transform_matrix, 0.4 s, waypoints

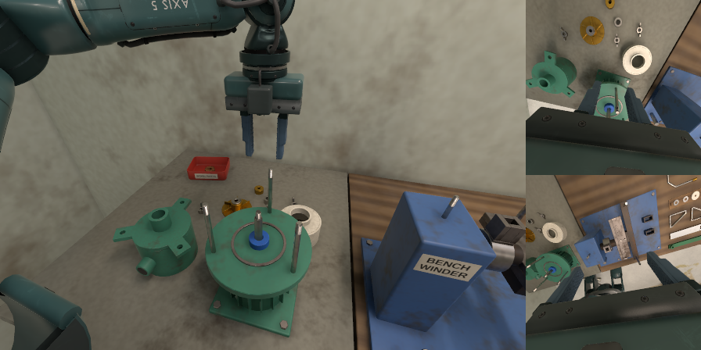R 423 -201 381, 0 0 -100, 0 -100 0, 110. L 443 156 229, 0 0 -100, 17 -99 0, 42. Base. Head 21 34. Camera 112 32 417, 77 30 -57, 36 -93 0
right matrix: 1.000 -0.001 0.000 0.423 -0.001 -1.000 0.000 -0.201 0.000 0.000 -1.000 0.381; gripper: 0.110
left matrix: 0.985 0.172 0.001 0.443 0.172 -0.985 -0.003 0.156 0.000 0.003 -1.000 0.229; gripper: 0.042
base: 0.000 0.000 0.000
head: 0.369 0.601

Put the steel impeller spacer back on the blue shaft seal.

right matrix: 1.000 -0.001 0.000 0.422 -0.001 -1.000 0.000 -0.201 0.000 0.000 -1.000 0.381
left matrix: 0.970 0.241 0.006 0.539 0.241 -0.970 -0.007 0.184 0.004 0.008 -1.000 0.118; gripper: 0.040
